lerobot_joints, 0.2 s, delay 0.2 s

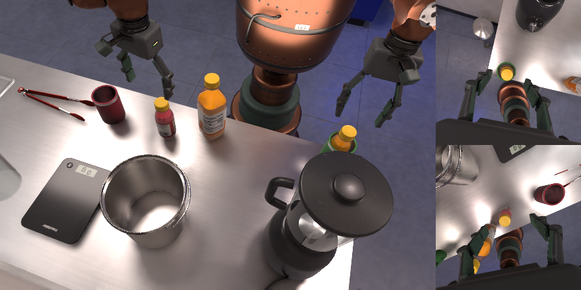R joints 86 65 -63 81 -84 101 -134, 590 -273 224, 0 -1 -100, -19 -98 1, 108. L joints 83 80 -58 131 99 -91 71, 505 255 228, 18 0 -98, 0 -100 0, 85. Torso joints 430. Camera 1051 61 807, -50 -15 -85, -32 95 2
{"right_j1.pos": 85.5, "right_j2.pos": 65.4, "right_j3.pos": -63.2, "right_j4.pos": 81.1, "right_j5.pos": -83.8, "right_j6.pos": 101.2, "right_j7.pos": -134.1, "right_grip.pos": 78, "left_j1.pos": 83.1, "left_j2.pos": 79.7, "left_j3.pos": -57.7, "left_j4.pos": 131.0, "left_j5.pos": 98.9, "left_j6.pos": -91.1, "left_j7.pos": 70.9, "left_grip.pos": 61, "t1.pos": 429.7}

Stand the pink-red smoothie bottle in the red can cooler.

{"right_j1.pos": 83.4, "right_j2.pos": 65.2, "right_j3.pos": -63.5, "right_j4.pos": 85.3, "right_j5.pos": -84.0, "right_j6.pos": 98.4, "right_j7.pos": -121.8, "right_grip.pos": 62, "left_j1.pos": 85.0, "left_j2.pos": 79.6, "left_j3.pos": -56.6, "left_j4.pos": 129.6, "left_j5.pos": 101.3, "left_j6.pos": -93.1, "left_j7.pos": 70.4, "left_grip.pos": 62, "t1.pos": 429.5}
